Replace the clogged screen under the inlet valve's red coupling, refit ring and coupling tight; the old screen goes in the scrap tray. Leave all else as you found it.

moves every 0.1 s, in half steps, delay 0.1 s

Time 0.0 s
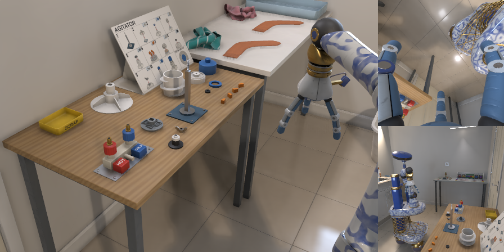C532 R583635471500600500483500401142t500418647i571541647m429541647e606595396

hold
R500496500
R500484500e500486500
R500470500e500468500
R500458500e500456500
R500448500e499456502
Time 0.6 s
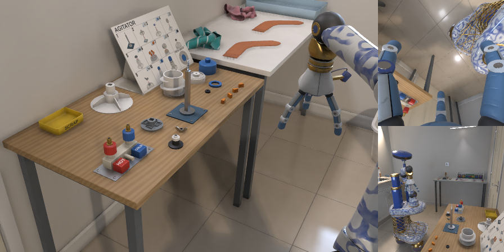C532 R583630471500600500483500401142t500418647i571541647m429541647e606590396

R500444500e500458504
R500452500e501458503
R500458500e500458500
R500460500e500458500
R500460500e500458500
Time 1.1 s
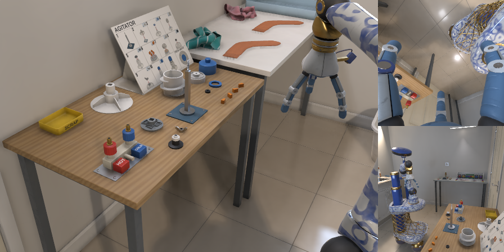C532 R583617471500600500483500401142t500418647i571541647m429541647e606579397

R500458500e500458500
R500458500e500458500
R500458500e500458500
R500460500e500458500
R500466500e501458498
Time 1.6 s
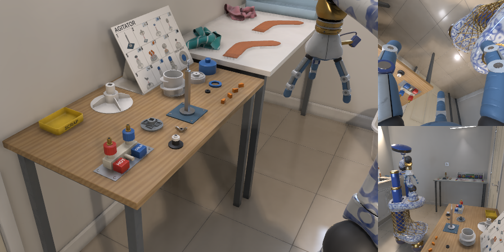C532 R583606471500600500483500401142t500418647i571541647m429541647e606568397

R500478500e500464496
Re499480497
hold
hold
hold
hold
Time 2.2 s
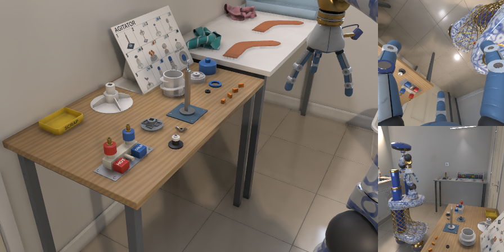C532 R583604471500600500483500401142t500418647i571541647m429541647e606563396

hold
B503503496
B508507491
B513511485
B517514481
B521518475
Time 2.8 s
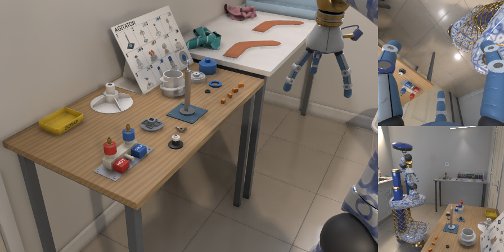C532 R581604468500600500480500402142t500418647i571541647m429541647e602563393

B526522470
B530525465
B534528461
B538531457
B542534453
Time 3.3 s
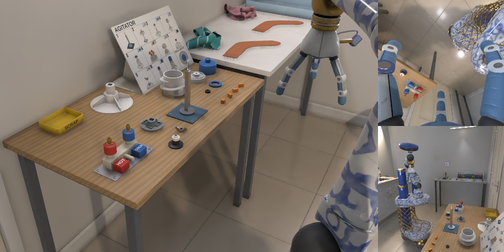C532 R575604460500600500467500406142t500418647i571541647m429541647e586563382

B545537449
B548539445
B551541442
B553543440
B555544438
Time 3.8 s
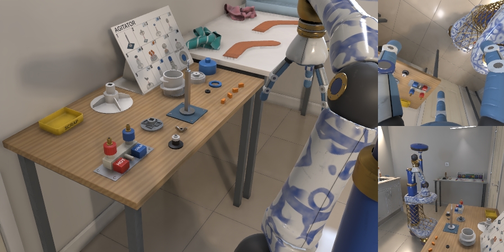C532 R563604448500600500449500414142t500418647i571541647m429541647e558563370

B558545435
R498500502 B559546434
B560547433
B560547432
B560547432
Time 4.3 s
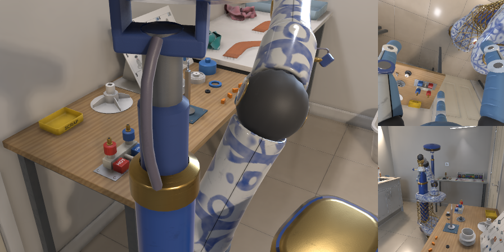C532 R547604438500600500430500429142t500418647i571541647m429541647e523563363

B560548432
B560547433
B559546434
B557545436
B555544438
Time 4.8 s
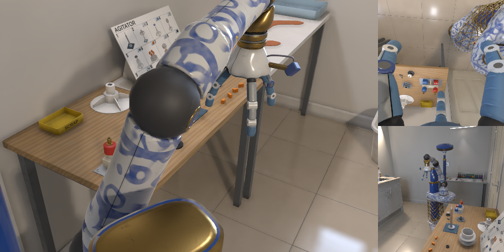C532 R528604432500600500415500448142t500418647i571541647m429541647e487563365

B553542440
B550540443
B547539446
B544536450
B541534453
